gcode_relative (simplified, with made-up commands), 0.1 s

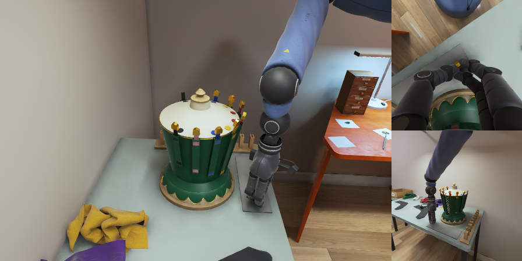R 558 15 35, 0 1 -100, 0 100 1, 0, tips 0 -6 175, 15 13 178, -15 2 174. Base. Camera 371 604 619, 51 -69 -52, -79 -61 3

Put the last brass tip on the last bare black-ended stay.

G91 G1 X-0.6 Y-0.9 Z19.6
M100 (middle) 0.0 0.6 0.9
